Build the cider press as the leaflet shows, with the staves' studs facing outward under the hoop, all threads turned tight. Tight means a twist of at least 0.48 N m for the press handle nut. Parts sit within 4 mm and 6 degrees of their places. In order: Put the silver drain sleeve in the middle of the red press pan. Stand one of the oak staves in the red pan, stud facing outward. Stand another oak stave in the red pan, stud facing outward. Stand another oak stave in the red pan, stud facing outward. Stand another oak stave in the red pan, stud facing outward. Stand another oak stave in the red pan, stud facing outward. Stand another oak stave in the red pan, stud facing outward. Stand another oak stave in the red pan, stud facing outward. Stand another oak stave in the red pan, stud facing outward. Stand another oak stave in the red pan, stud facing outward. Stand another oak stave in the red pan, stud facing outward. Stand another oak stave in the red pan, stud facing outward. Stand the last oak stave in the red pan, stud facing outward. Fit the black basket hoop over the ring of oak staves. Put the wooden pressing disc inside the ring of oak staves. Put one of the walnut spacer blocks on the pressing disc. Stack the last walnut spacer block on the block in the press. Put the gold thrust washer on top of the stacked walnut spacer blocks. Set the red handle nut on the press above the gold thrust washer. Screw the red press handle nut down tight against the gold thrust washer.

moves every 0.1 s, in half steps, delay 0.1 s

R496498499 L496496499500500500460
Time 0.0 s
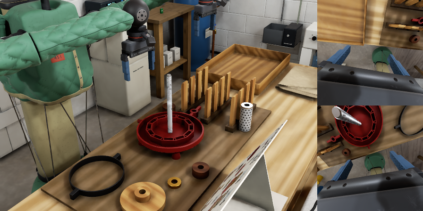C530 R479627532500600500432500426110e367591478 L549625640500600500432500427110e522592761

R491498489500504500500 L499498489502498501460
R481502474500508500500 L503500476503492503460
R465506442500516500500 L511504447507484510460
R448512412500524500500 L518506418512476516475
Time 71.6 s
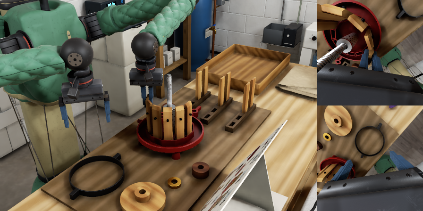C530 R443637469500600500402500481110e318603470 L485651522500600500401500511011e527579641

L499500502
Le496504484
L499498504500500500500
hold
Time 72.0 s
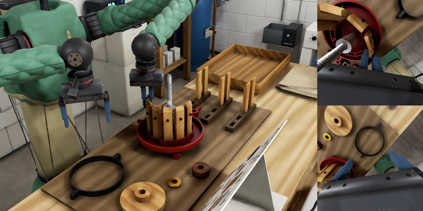C530 R443637469500600500402500481110e318602470 L485652522500600500401500511011e527578641

L499498504500500500516
hold
hold
hold
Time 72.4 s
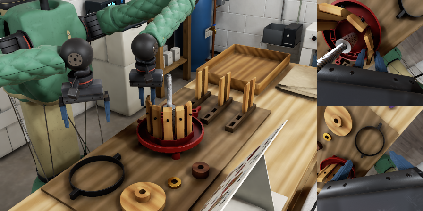C530 R443637469500600500402500481110e318602470 L485652522500600500401500511027e527578641

L501486502
L501466502
L500444506
L505426512e491478502
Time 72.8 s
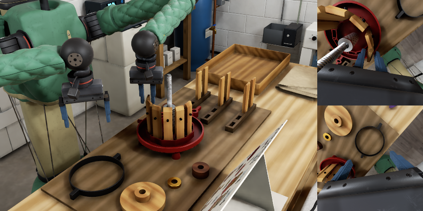C530 R443637469500600500402500481110e318602470 L485646522500600500401500511027e526576642

L519434528500504500500e498480520
L537458552500510500500e514496544
L558486579500516500503e532518570
L573500600500522500500e540528591
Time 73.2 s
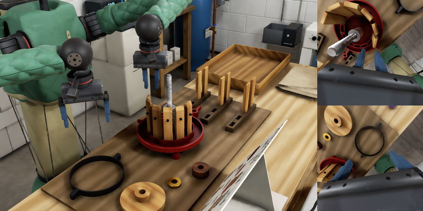C530 R443637469500600500402500481110e318603470 L491637529500600500401500515027e527573649

L582508611500524500500e541534603
L580508611500524500500e536534604
L580508611500522500500e530536604
L582508613502524501500e525538609
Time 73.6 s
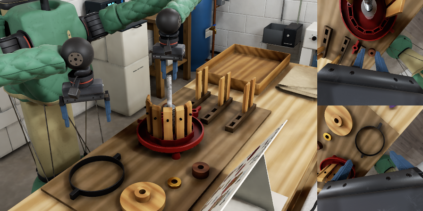C530 R443637469500600500402500481110e318602470 L510639555500600500406500534030e537579679

L580508611502524501500e518540603
L582508613501524498500e513540606
L580508611501522498500e508540602
L577508608500522500500e503540597
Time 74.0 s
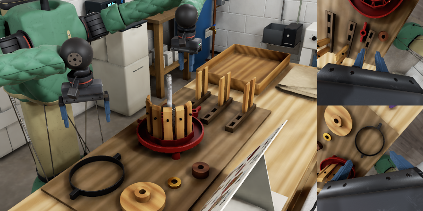C530 R443637469500600500402500481110e318603470 L527642578500600500413500550030e540587704

L568514590500518500500e501538577
L544528563500512500500e501532548
L522534533502508501500
L509532513
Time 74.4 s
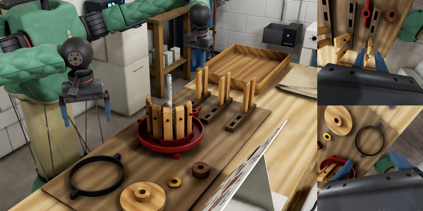C530 R443636470500600500402500481110e318603470 L538647592500600500419500558030e539593719

L501522502
L498508501
hold
hold
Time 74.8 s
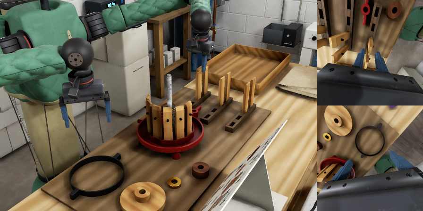C530 R443637469500600500402500481110e318603470 L539650592500600500419499559030e540595719

hold
hold
hold
L496500499
hold
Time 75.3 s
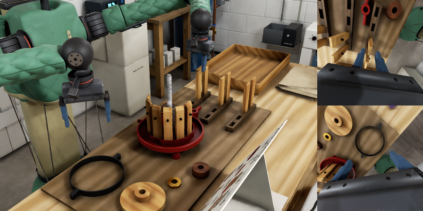C530 R443637469500600500402500481110e318603470 L539650592500600500419499559030e540594719

hold
hold
L498506501
L498518499
L498532499
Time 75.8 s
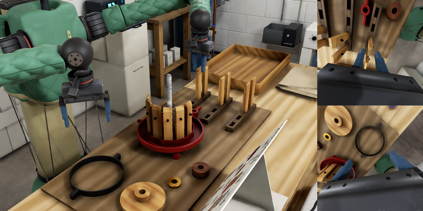C530 R443637469500600500402500481110e318603470 L538651592500600500419500559030e540595719

L498538501
L498536501
L498524501498500499470e504506487
L498512501
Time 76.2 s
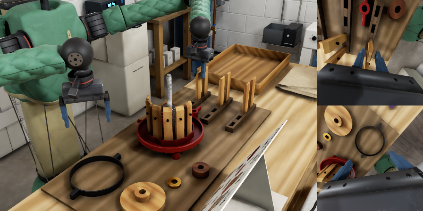C530 R443637469500600500402500481110e318603470 L538659591500600500419499559030e541598718

hold
hold
L498494501
L498480501
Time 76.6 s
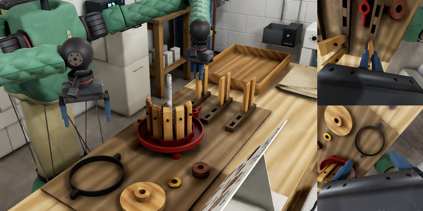C530 R443637469500600500402500481110e318603470 L538660592500600500419500559011e541598718

L496460499
L492436493
L482422482
L461432455e501462438
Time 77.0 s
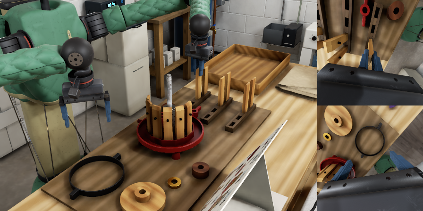C530 R443637469500600500402500481110e318603470 L537651590500600500419500559011e540594717

L441452429e503460411
L426466410e502462386
L420474404e500472384
L418474401500500500500e496472378
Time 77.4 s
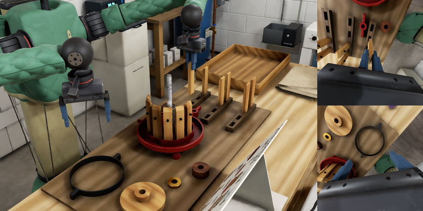C530 R443637469500600500402500481110e318603470 L525642575500600500419500559011e540585698

L416474401e489472372
L418474403e484476375
L416472401e478478373
L420474404e473482376
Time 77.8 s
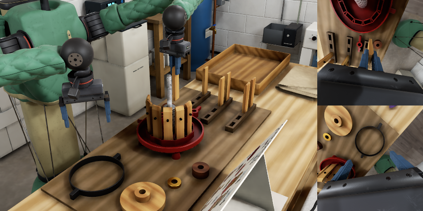C530 R443637469500600500402500481110e318603470 L509638556500600501419500559011e537580679

L420478404e469484377
L435494421e473496399
L448510441e480508417
L470534468e491522443
